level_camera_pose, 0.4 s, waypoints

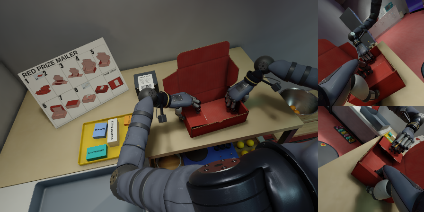R 268 723 584, 5 100 2, -94 6 -32, 3, tips 16 40 123, 21 59 123, 4 59 124, -12 57 121, -27 65 109. L 50 669 528, 30 95 8, -92 31 -24, 53, tips 15 -12 124, 21 -78 125, 4 -80 125, -13 -77 122, -27 -78 109. Base. Camera 739, -10 75 66, 99 13 0
R567681396505600502406506468003t500500500i500500500m500500500r500500500l500500500 L512667382530595508408531476053t500500500i500500500m500500500r500500500l500500500 B500500500

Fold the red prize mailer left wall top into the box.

R567684396507600502406507467000t503530485i499488496m500496498r500498499l500501501 L513670382521598506405522475036t500494499r500501500l500501500
